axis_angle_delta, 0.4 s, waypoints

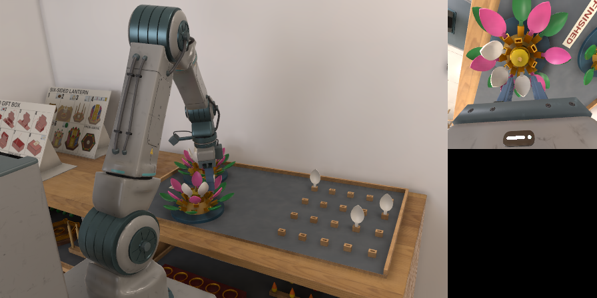R 502 94 95, 5 -4 -100, 85 53 2, 37. Base. Camera -364 -496 568, 80 50 -33, 51 -86 -5

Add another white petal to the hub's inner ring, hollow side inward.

position: -0.2 0.0 3.8; rotation: -0.82 0.57 0.00 0.7
base: -0.1 0.0 0.0
